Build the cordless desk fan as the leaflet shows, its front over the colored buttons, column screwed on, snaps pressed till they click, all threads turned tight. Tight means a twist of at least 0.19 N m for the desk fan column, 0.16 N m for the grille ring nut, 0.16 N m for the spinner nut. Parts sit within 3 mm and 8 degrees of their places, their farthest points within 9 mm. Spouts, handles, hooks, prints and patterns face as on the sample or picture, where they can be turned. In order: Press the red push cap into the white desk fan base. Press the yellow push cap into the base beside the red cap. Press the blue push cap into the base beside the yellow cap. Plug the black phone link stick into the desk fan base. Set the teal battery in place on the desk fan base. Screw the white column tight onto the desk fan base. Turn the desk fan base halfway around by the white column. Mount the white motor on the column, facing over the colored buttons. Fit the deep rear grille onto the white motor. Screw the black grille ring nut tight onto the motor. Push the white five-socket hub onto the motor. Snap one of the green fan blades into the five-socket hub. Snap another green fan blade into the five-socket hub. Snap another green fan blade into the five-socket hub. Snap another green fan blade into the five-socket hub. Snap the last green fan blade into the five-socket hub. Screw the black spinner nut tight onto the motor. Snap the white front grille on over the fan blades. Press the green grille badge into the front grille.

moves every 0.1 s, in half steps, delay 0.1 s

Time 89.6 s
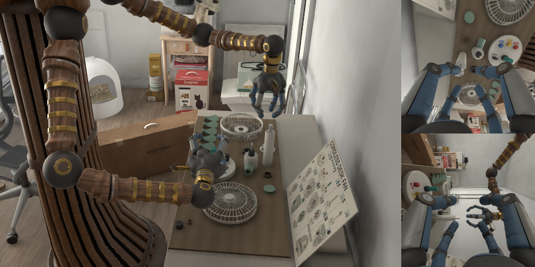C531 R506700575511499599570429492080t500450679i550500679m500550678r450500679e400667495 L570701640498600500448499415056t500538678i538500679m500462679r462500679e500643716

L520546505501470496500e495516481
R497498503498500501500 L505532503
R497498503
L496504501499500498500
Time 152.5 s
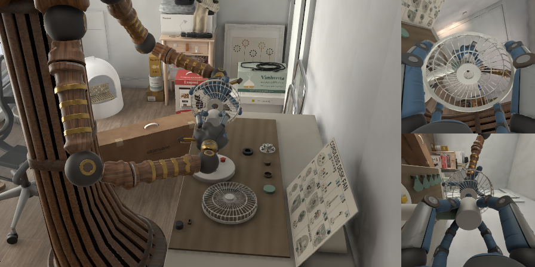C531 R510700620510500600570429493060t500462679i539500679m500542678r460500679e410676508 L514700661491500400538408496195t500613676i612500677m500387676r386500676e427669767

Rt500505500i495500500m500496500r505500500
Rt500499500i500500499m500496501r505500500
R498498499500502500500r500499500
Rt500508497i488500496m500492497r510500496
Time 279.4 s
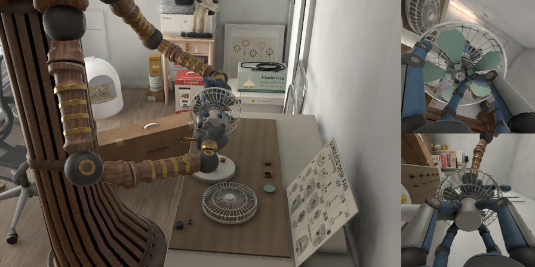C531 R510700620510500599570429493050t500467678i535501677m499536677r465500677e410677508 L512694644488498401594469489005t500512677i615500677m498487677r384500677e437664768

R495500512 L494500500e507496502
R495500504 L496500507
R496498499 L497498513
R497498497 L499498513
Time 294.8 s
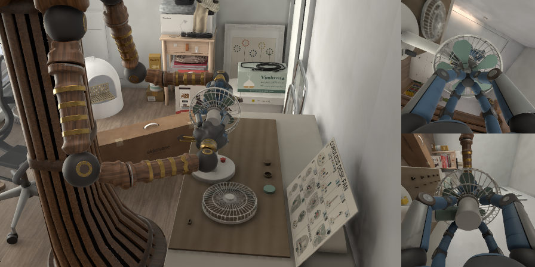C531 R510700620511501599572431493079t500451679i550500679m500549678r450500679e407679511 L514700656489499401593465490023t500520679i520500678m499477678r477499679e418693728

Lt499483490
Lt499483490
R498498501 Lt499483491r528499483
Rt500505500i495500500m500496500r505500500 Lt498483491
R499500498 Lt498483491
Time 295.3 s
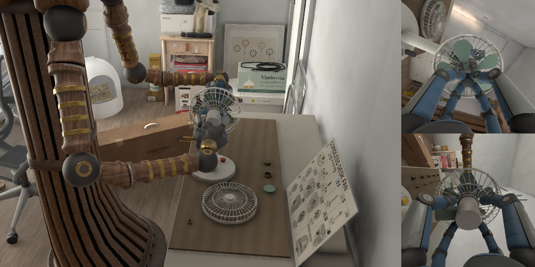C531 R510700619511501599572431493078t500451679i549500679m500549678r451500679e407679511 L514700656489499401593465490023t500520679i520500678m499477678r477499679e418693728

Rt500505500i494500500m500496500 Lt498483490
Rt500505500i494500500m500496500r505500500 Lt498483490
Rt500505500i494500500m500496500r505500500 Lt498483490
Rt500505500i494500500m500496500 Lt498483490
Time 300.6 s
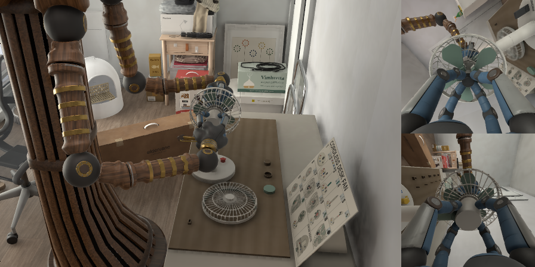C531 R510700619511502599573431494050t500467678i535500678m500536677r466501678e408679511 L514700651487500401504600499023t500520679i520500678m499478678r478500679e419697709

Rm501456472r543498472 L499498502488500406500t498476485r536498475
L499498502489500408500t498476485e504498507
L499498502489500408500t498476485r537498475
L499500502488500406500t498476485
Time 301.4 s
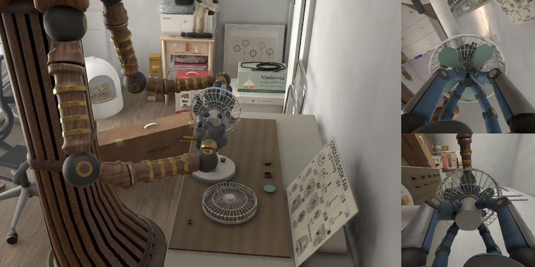C531 R510700620511502599573431494050t500466678i535500678m500536677r466501678e408679511 L515700651487500401598516487023t500520679i520500678m499477678r478500679e420697708

L498498509499500490500t498476485
Lt498476485r537499474
Lt498476485r538499474
Lt498476485
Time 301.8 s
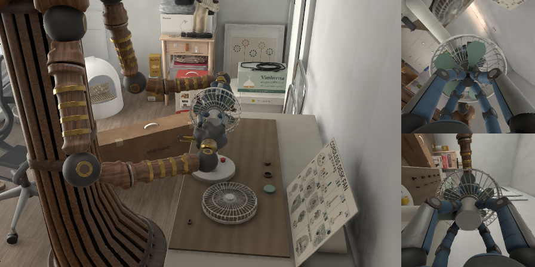C531 R510700620511502599573431494050t500466678i535500678m500536677r465501678e408679511 L515700651487500401599511487023t500520679i520500678m499477678r478500679e420697709

Lt498476485r537498474
L498498507500500500500t499486493i482501490m500521489r522499488
L495498505499500496500t500499499i498500499m500502499r502500499
L495496505500500508500t500501500i501500500m500499500r499500500
L497496503505500538500t500501500i501500500m500499500r499500500e501498512
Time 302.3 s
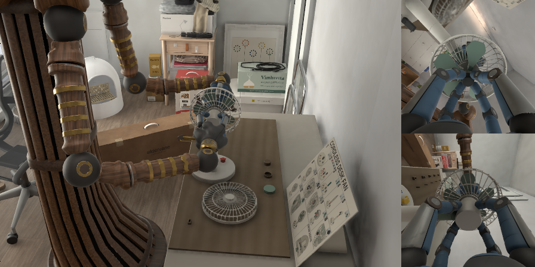C531 R510700620511502599573431494050t500466678i535500678m500536677r465501678e408679511 L514700651487500401598512487027t500522680i522500679m500476679r476500679e420697708

L497498503508500566500t500501499i501500499m499499499r499500499e502498520
L497498503511500582500t500502499i501499499m499498499r498500499e500492546
L498498501513500590500t500508499i506499499m500493500r493500500e499484579
Rr543497472 L497500503512500594500t500509499i507499499r494500500e500484575
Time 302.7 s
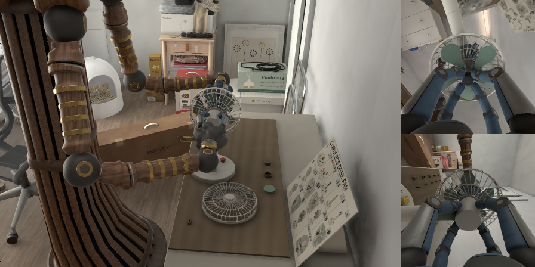C531 R510700619511502599573431494050t500466678i535500678m500536677r466501678e408679511 L514700651487500401570571491036t500527679i527500679m500472678r473499679e419695717

L497500503513500596500t500505500m500496501
L496498499513500596500i502500500m500500501r499501500e503492526
L497498497513500596500i500500501m500501500
L498498501512500594500t500499500e505492526
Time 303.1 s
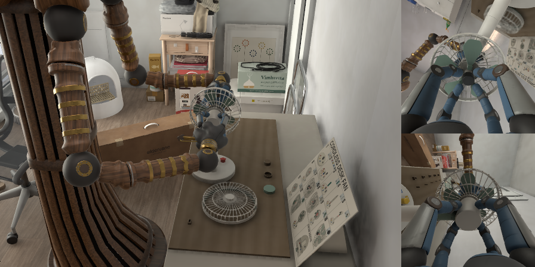C531 R510700619511502599573431494050t500466678i535500678m500536677r465501678e408679511 L514700651487500401513599498041t500530679i530500678m500470679r470500679e419694724

L498498501512500594500
L496500501513500596500e506490529
L496498501511500597500
L498500501512500594500e509488531
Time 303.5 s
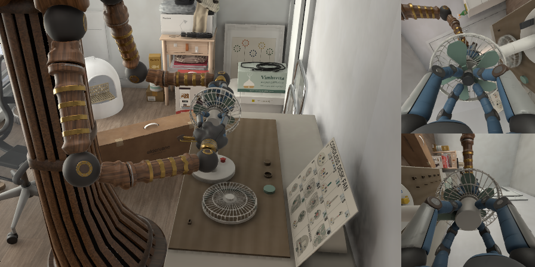C531 R510700619511502599572431494050t500466678i535500678m500536677r465501678e407679511 L514700651487500401444582507040t500530679i530500679m500470679r470500679e419692730

L498498499512500594500
L498498501513500596500e509486533
L498498501513500596500
L496500501513500596500e512482536
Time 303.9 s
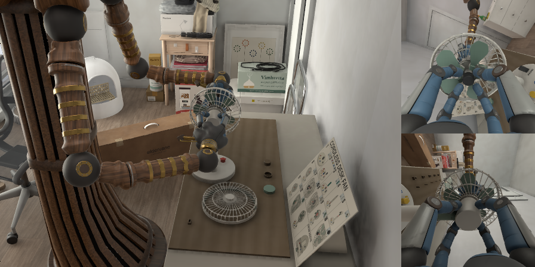C531 R510700619511502599572431494050t500466678i535500678m500536677r466501678e407679511 L514700651487500401402514513040t500530679i530500679m500470679r470500679e421689737

L498500499511500599500
L498498501512500601500e515480537
L498498501514500600500
L498500501514500600500e516476541
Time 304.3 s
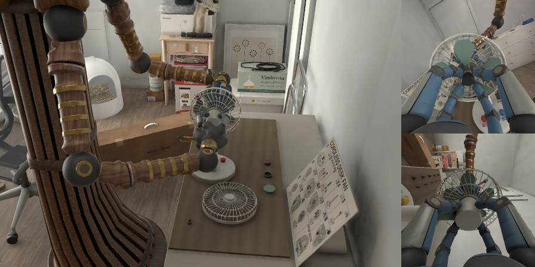C531 R510700619511502599572431494050t500466678i535500678m500536677r466501678e407679511 L514700651487500401414450511040t500530679i530500679m500470679r470500679e423684745

L496500499512500601500
L496498501512500601500e520470540
Rt501533480r543497473 L498498501512500594500e517476531
L498500501512500586500
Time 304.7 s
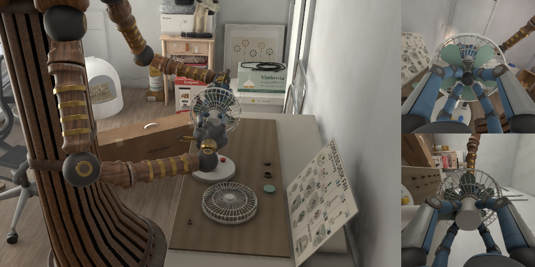C531 R510700619511502599573431494050t500466678i535500678m500536677r466501678e407679511 L514700651487499401472404504040t500530679i530500679m500470679r470500679e427679754

L498498501511500584500
L498498499513500592500
L498498499514500602500
L496498501513500606500e532458541
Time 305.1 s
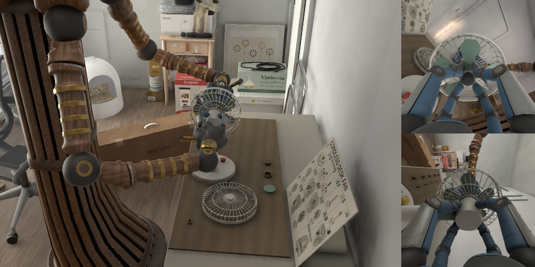C531 R510700619511502599573431494050t500466678i535500678m500536677r466501678e407679511 L514700651487499401550414494040t500530679i530500679m500470679r470500679e431673761

L498498501514500608500
L498500501514500610500
L498498499515500604500e541450534
L498498501510500566500
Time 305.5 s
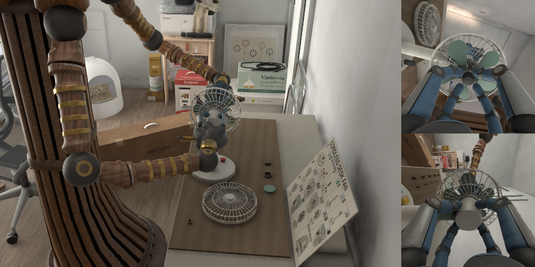C531 R510700619511502599573431494050t500466678i535500678m500536677r465501678e407679511 L514700651487499401594468488040t500530679i530500679m500470679r470500679e439662769

L498498501505500524500
hold
hold
Lt500497500i497500500m500503500r502500500
Lt500495500i495500500m500505500r505500500
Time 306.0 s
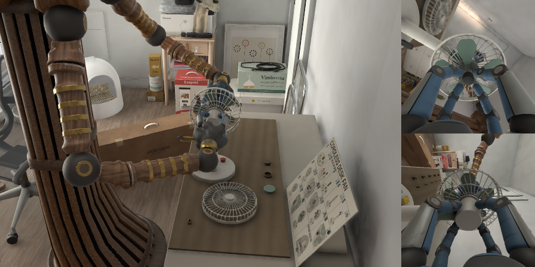C531 R510700619511502599573431494050t500466678i535500678m500536677r466501678e407679511 L514700651487500401597479487040t500530679i530500679m500470679r470500679e440660770

Li494500500
Lt500495500i494500500m500505500r505500500
Lt500495500i494500500m500505500r505500500
Rt501533480i454498470m502457473r542496473 Lt500495500i494500500m500505500r505500500
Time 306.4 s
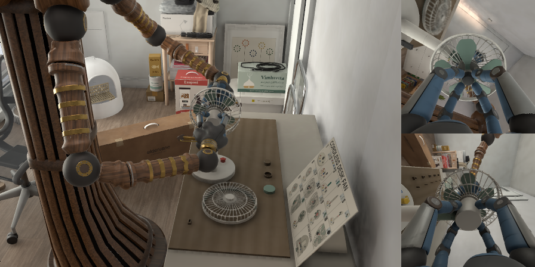C531 R510700619511502599573431494050t500466678i535500678m500536677r466501678e407679511 L514700651487500401597479487029t500524679i524500679m500476679r475500679e440660770

Lt500501500i499500499m500501500r505500500
Lt500495497i491500495m500508496r507500496
Lt500485492i478500487m500521488r520500488
Lt500477487i467500479m500531480r530500480
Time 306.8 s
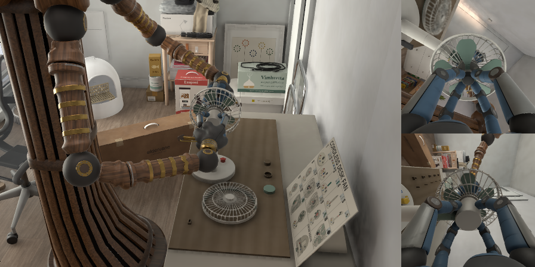C531 R510700619511502599573431494050t500466678i535500678m500536677r465501678e408679511 L514700651487500401597478487024t500521679i522500679m500478679r479500678e440660770

L498500499498500494500t500482490i473500484m500525485r524500485
L497500497496498472500
L497498497493498446500i474501485
L497498497489500418500i473502483m502526484r526499484
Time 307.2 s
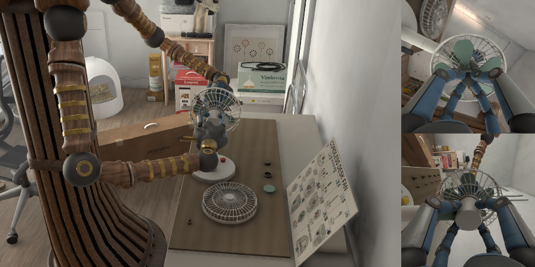C531 R510700619511502599573431494050t500466678i535500678m500536677r465501678e408679510 L514700651488500401587451489023t500521678i521499679m499478678r479501678e437664768

L497498497486500400500t500479487i468502479m502531480r530499480e471546463
L497498497486500392500t500476485i465502476m502534477r533499477
L497498497486500390500
L497498497486500392500r533499478e474542453
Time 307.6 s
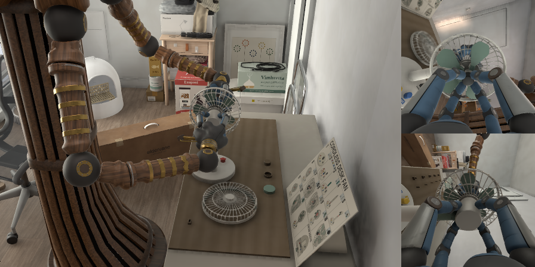C531 R510700619511502599572431494050t500466678i535500678m500536677r465501678e408679510 L514700651488500401533406496023t500521678i521499679m499479678r479500678e429674759

L497500497487500396500
L497500497487500396500
L499498496487500396500e485532454
L499498496487500396500
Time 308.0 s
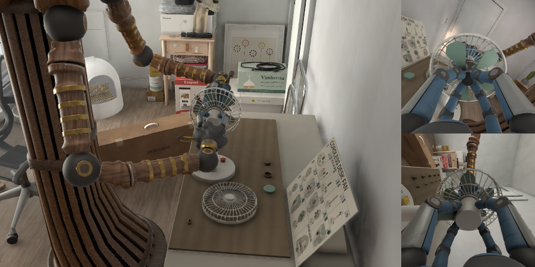C531 R510700619511502599572431494050t500466678i535500678m500536677r465501678e408679510 L514700651488500401448415507022t500521678i521500679m499479678r479500678e424682750

L497500497488500397500e491524459
L497500497488500399500
L498500499489500401500
L497498497487500402500e498518463
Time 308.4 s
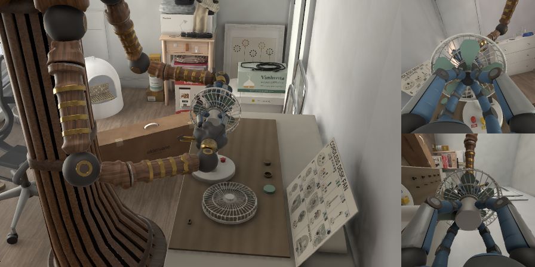C531 R510700619511502599573431494050t500466678i535500678m500536677r466501678e407679511 L514700651488500401406466511022t500521678i521500679m499479678r479500678e421687740

L497498497488500399500
L498498499488500399500
L498498499489500401500e501514468
L497498497489500403500
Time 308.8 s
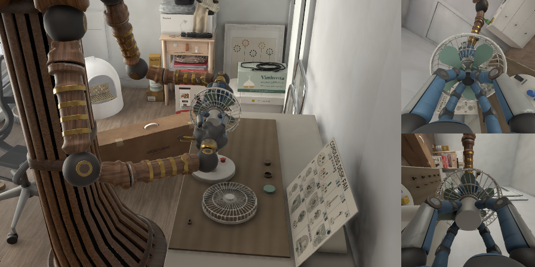C531 R510700619511502599572431494050t500466678i535500678m500536677r465501678e407679511 L514700651488499401409541511022t500521678i521500679m499479678r479500678e419691733

L497498497487500404500
L498498499487500404500e503508474
L498498499489500403500
L498498499489500403500e502506479
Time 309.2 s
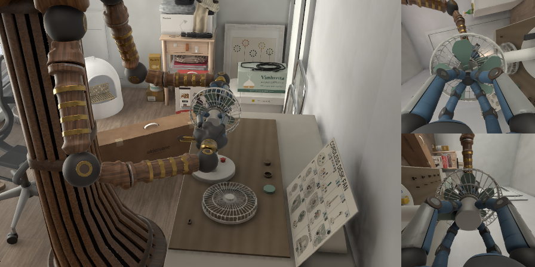C531 R510700619511502599573431494050t500466678i535500678m500536677r466501678e408679511 L514700651487500401460591505022t500521678i521500679m499479678r479500678e419693726

L497498497488500406500
L498500499488500406500e501506481
L498498499487498404500
L497498497487498404500
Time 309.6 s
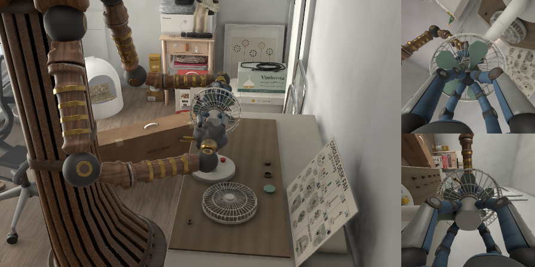C531 R510700619511502599573431494050t500466678i535500678m500536677r466501678e408679511 L514700651488499401530595496022t500521678i521500679m499479678r479500678e419695721

Rt501533480m501457473r542495474 L497498497487500404500
L498498499489500403500
L498498499487500404500
L497498497488500406500e502500491
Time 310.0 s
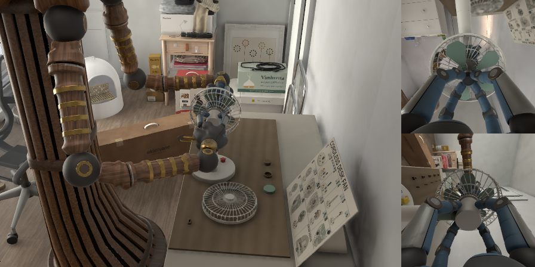C531 R510700619511502599572431494050t500466678i535500678m500536677r465500678e408679511 L514700651487500401586550489022t500521678i521500679m499479678r479500678e419696716

L497498497488498414500i465502477m503533478
L498500499494498448500
hold
L497498497499500498500
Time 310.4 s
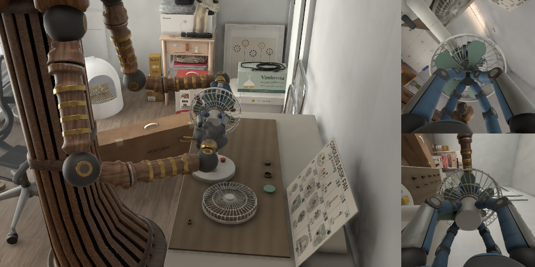C531 R510700619511502599572431494050t500466678i535500678m500536677r465500678e408679511 L514700651488500401599511488022t500521678i521500679m500479678r479500678e419696714

hold
Lt500483490i475501485m502525485r524499485
L496500499499500498500t500495498i492500497m500508497r507500497
L496500499501500502500t500501500i501500500m500499500r499500500
L497498497503500526500t500501500i501500500m500499500r499500500e504498513
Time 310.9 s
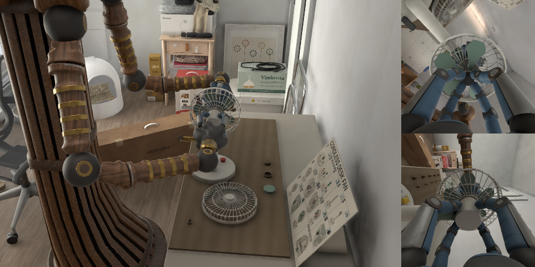C531 R510700619511502599572431494050t500466678i535500678m500536677r465500678e408679511 L514700651488500401599511488025t500522679i522499679m499477679r477500679e419696713

L497498497506502557500t500502499i502500499m501498499r499500499e504494528
L498498499510500580500t500502499i502500499m500498499r498500499e503490547
L498500499511500592500t500506500i507500500m500494500r494500500e502490545
L496500501512500594500t500506500i507500500m500493500r494500500
